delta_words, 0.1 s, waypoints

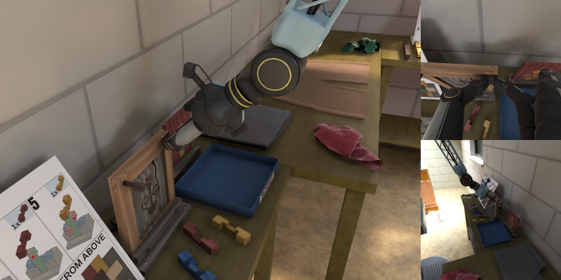R -79 387 646, -69 67 29, 38 0 92, 6, tips 0 -16 175, 30 107 171, 0 14 178, -30 110 169. Camera 603, -1 52 85, 100 1 0

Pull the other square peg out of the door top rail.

R right 8 near 2 tipaway 0 close 6t500519492i500501499m500470485r500493504
